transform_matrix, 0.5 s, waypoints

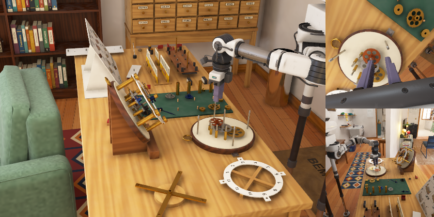R 638 67 139, 0 0 -100, -65 -76 0, 25. Base. Camera 1077 1433 848, -14 -87 -48, -99 15 2
matrix: 0.764 -0.646 0.003 0.638 -0.646 -0.764 -0.005 0.067 0.005 0.001 -1.000 0.139; gripper: 0.025
base: 0.000 0.000 0.000

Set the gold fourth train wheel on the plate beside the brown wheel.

matrix: 0.932 -0.362 0.002 0.611 -0.362 -0.932 -0.002 -0.049 0.003 0.001 -1.000 0.110
base: 0.000 0.001 0.000
